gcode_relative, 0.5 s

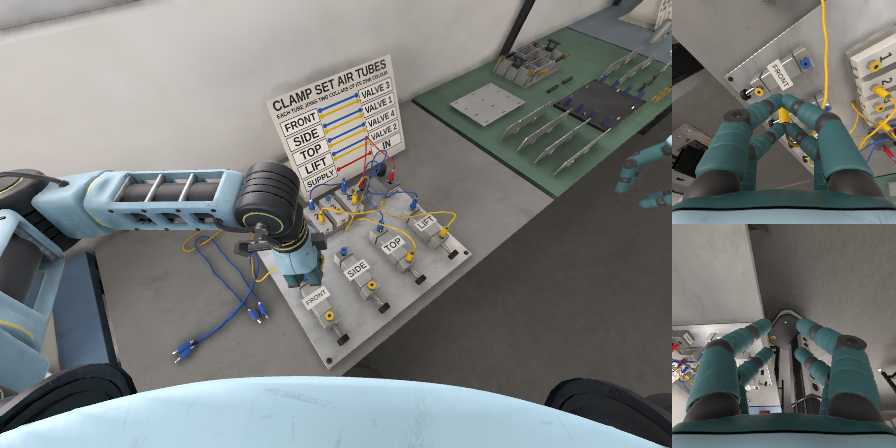R 444 -546 286, -8 12 -99, -83 -56 0, 25, tips 19 -20 131, 19 21 131, -19 20 131, -19 -21 131. L 311 57 194, 1 -12 -99, 100 8 0, 0, tips 19 3 132, 19 -7 133, -19 -5 132, -19 10 132. Base. Head 2 57. Camera 123 0 656, 54 2 -84, 3 -100 0

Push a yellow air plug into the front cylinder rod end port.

T1 G91 G1 X0.0 Y0.0 Z0.0 A0.0 B0.0 C0.0 S24.6
T2 G91 G1 X-30.6 Y-14.9 Z-20.2 A-9.3 B0.0 C-25.0 S0.0
